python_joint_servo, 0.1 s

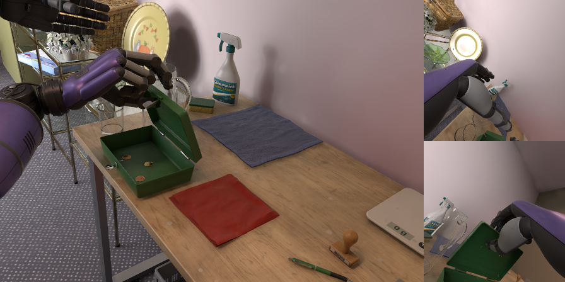R joints 61 2 -78 87 -44 -74 85, 923 155 204, 89 5 -45, 45 3 89, 37, tips 28 51 218, 42 114 219, 11 114 219, -17 70 115, -37 68 104. L joints 19 27 1 143 4 -81 121, 757 434 357, 88 -45 -11, -42 -88 21, 168, tips 26 18 216, 37 -182 218, 7 -183 219, -22 -184 213, -49 -181 180. Torso joints 405. Camera 777 -761 610, 28 81 -51, 96 -28 8
right.servo_j([1.058, 0.038, -1.356, 1.524, -0.765, -1.299, 1.483])
right.gripper.move(0.037)
right.move_thumb(0.028, 0.051, 0.218)
right.move_index(0.042, 0.114, 0.219)
right.move_middle(0.011, 0.114, 0.219)
right.move_ring(-0.017, 0.070, 0.115)
right.move_little(-0.037, 0.068, 0.104)
left.servo_j([0.339, 0.476, 0.022, 2.489, 0.078, -1.418, 2.112])
left.gripper.move(0.168)
left.move_thumb(0.026, 0.018, 0.216)
left.move_index(0.037, -0.182, 0.218)
left.move_middle(0.007, -0.183, 0.219)
left.move_ring(-0.022, -0.184, 0.213)
left.move_little(-0.049, -0.181, 0.180)
torso.move(0.405)

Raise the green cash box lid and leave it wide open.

right.servo_j([1.064, 0.029, -1.337, 1.491, -0.727, -1.264, 1.477])
right.gripper.move(0.038)
right.move_thumb(0.027, 0.050, 0.218)
left.servo_j([0.338, 0.477, 0.024, 2.489, 0.081, -1.414, 2.112])
